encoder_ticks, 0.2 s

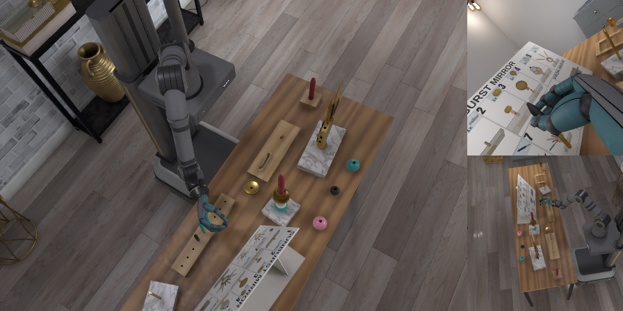R joints 46 50 -4 102 -22 -57 107, 512 -390 926, 99 10 -8, 9 -99 -13, 8, tips 12 30 105, 18 51 106, 3 51 105. Torso joints 538. Base. Camera 851 -629 2103, -33 34 -88, 83 55 -10
2570,2615,1997,3213,1802,1405,3263,8,12,30,105,18,51,106,3,51,105,538,0,0,2048

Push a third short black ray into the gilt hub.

2494,2526,2033,3335,1948,1414,3180,0,12,35,104,18,47,105,3,48,104,538,0,0,2048
